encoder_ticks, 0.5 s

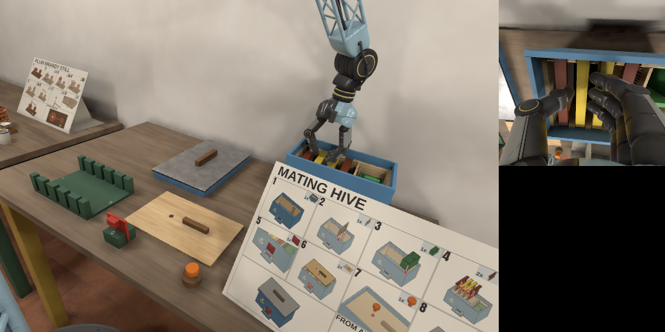R joints 52 84 -5 56 13 42 51, 557 -657 167, 3 6 -100, -39 -92 -7, 25, tips 0 -26 174, 30 22 177, 0 23 177, -30 22 177. Torso joints 895. Base. Camera -231 -459 514, 87 3 -49, 10 -99 11
2634,3000,1989,2689,2196,2528,2625,25,0,-26,174,30,22,177,0,23,177,-30,22,177,895,0,0,2048

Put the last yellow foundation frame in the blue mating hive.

2633,2954,1987,2730,2197,2533,2623,33,0,-29,175,30,26,178,0,27,178,-30,27,178,894,0,0,2048
